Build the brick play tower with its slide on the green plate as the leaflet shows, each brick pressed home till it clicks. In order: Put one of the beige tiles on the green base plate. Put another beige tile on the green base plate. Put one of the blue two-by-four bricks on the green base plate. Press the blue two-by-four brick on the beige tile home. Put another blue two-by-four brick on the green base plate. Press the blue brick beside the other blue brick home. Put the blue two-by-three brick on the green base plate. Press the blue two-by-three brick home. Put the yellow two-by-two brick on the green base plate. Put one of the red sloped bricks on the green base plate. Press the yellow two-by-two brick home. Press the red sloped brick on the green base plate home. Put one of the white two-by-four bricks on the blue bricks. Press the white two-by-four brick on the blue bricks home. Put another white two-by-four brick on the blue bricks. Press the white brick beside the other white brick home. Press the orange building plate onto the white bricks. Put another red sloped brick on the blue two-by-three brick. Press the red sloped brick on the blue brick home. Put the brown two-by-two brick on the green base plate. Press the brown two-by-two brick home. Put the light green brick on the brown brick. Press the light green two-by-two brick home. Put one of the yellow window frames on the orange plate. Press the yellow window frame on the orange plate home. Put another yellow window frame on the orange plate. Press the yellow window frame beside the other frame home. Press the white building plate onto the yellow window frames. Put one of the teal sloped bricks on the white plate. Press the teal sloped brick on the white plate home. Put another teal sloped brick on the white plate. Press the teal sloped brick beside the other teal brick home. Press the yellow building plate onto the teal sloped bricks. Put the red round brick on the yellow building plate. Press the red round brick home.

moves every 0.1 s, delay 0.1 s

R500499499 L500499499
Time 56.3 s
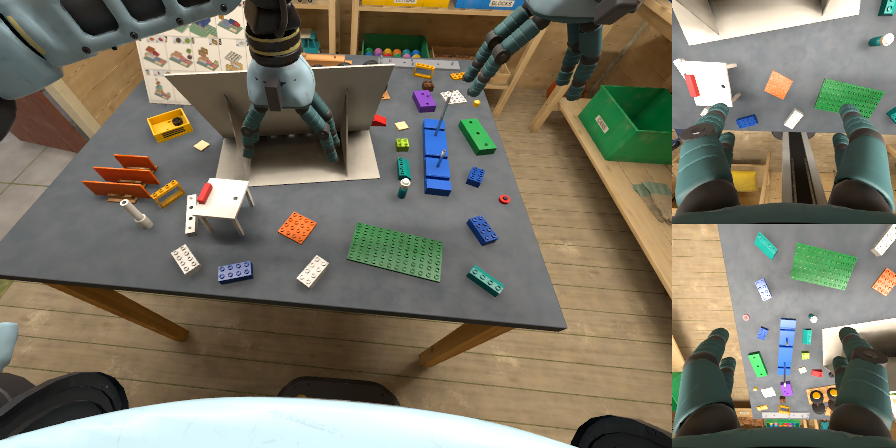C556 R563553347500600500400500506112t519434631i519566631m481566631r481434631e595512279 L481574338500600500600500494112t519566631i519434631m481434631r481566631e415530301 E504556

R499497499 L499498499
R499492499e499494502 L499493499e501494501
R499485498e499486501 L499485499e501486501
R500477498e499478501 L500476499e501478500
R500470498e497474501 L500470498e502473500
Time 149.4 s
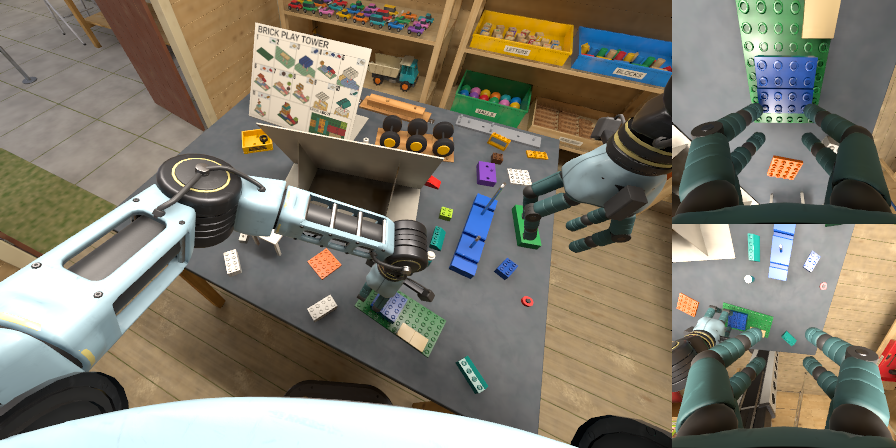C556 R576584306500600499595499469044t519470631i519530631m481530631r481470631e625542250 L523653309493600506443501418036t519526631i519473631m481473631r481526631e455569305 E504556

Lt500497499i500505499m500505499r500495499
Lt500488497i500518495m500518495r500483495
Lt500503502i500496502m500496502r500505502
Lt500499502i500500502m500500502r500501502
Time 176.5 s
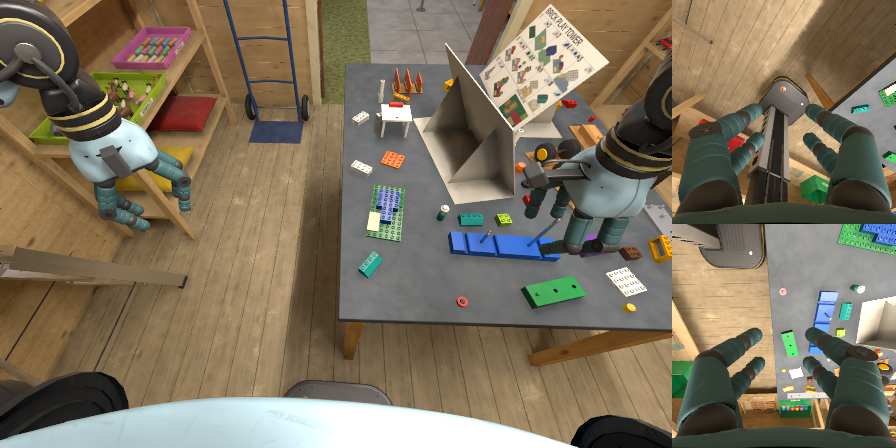C556 R576584306508600501502499600044t518470631i519530631m481530631r481470631e624539252 L432584315505600492581501559044t518530631i519469631m481470631r481530631e377546265 E504556

B500495506
hold
hold
hold
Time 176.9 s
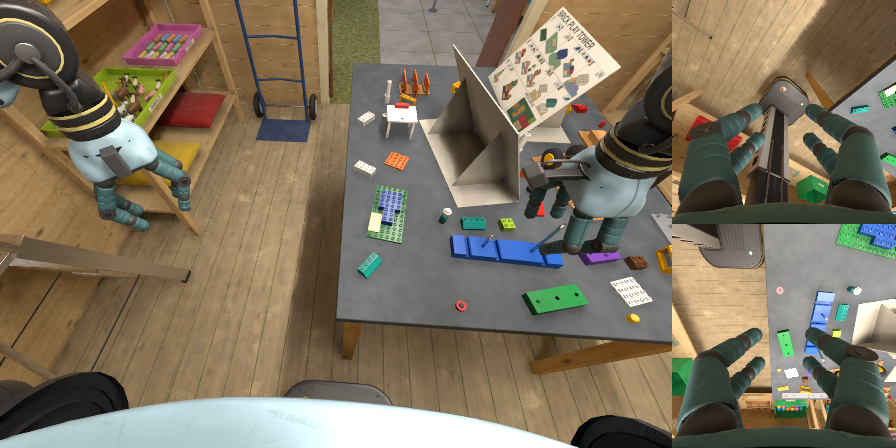C556 R577584306508600501502499600044t518470631i519530631m481530631r481470631e625539251 L432584315505599491581501559044t518530631i519469631m481470631r481530631e377546265 E504556

hold
hold
hold
hold
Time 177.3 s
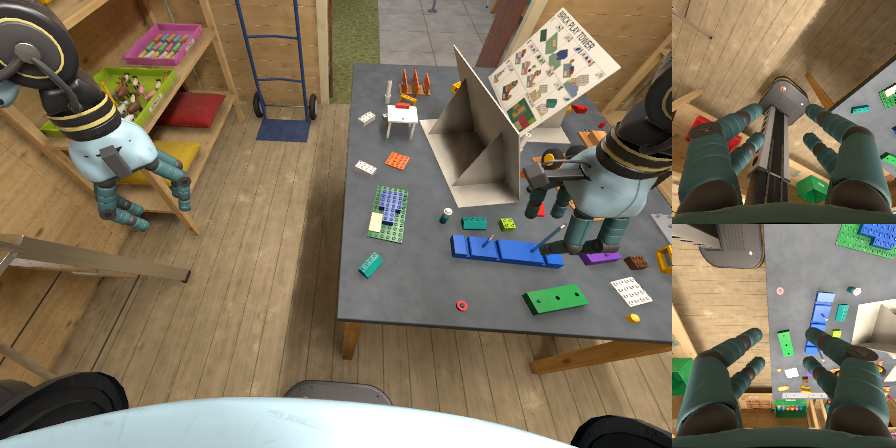C556 R577584306508600501502499600044t518470631i519530631m481530631r481470631e625539251 L432584315505600492581501559044t518530631i519469631m481470631r481530631e377546265 E504556

hold
hold
B500498500
B499495501
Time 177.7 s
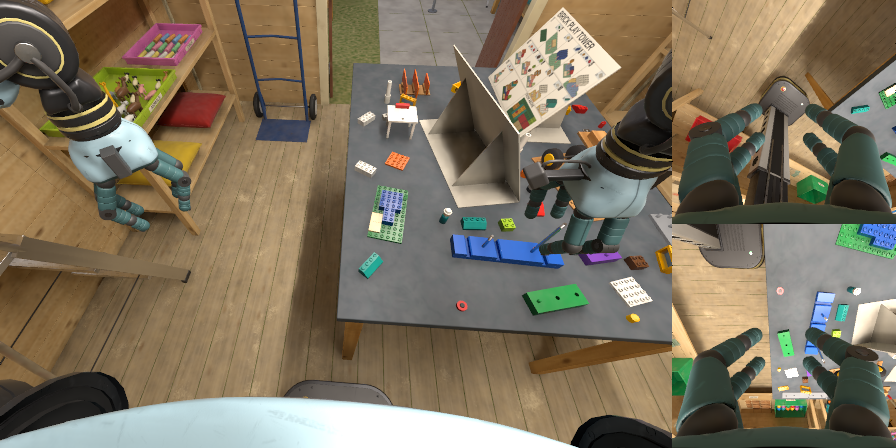C556 R577584306509600501502499600044t518470631i519530631m481530631r481470631e625539251 L432584315505599492581501559044t518530631i519469631m481470631r481530631e377546265 E504556

B498491502
B498487502
B497484503
B496480504
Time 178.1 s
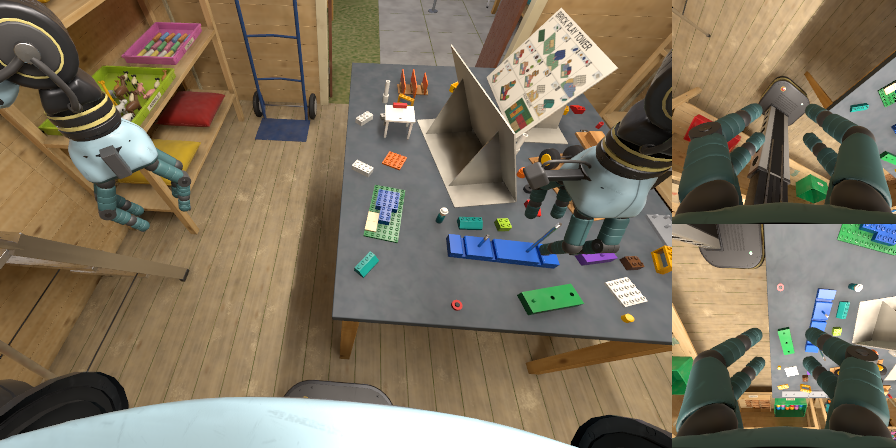C556 R577584306509600501502499600044t518470631i519530631m481530631r481470631e625539251 L432584315505599492581501559044t518530631i519469631m481470631r481530631e377546265 E504556

B496476504
B496473505
B495470506
B494466506
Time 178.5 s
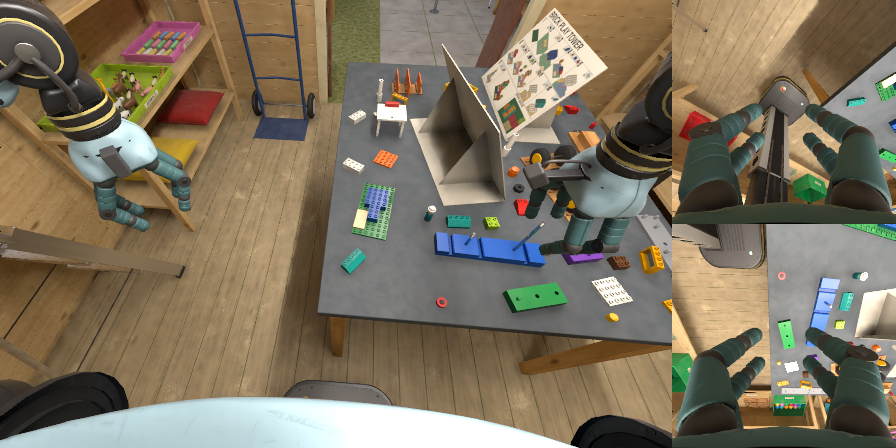C556 R577584306509600501502499600044t518470631i519530631m481530631r481470631e625539251 L432584315505599491581501559044t518530631i519469631m481470631r481530631e377546265 E504556

B494462506
B493460507
B492457508
B492454509
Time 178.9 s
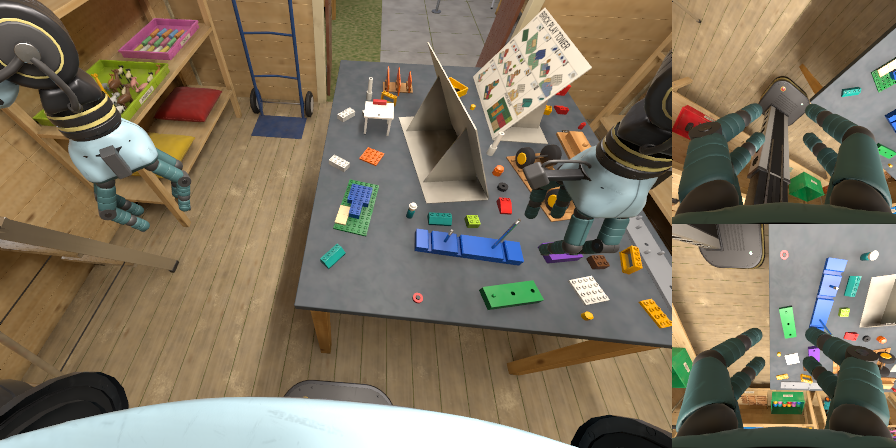C556 R577584306509600501502499600044t518470631i519530631m481530631r481470631e625539251 L432584315505599491581501559044t518530631i519469631m481470631r481530631e377546265 E504556

B492450509
B492448509
B491445510
B491443511
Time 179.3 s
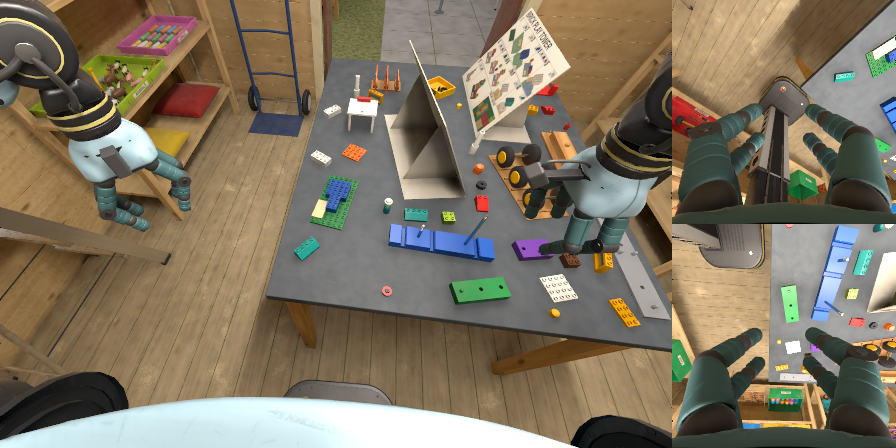C556 R577584306509600501502499600044t518470631i519530631m481530631r481470631e625539251 L432584315505599492581501559044t518530631i519469631m481470631r481530631e377546265 E504556

B490441511
B490439511
B489436511
B489434512
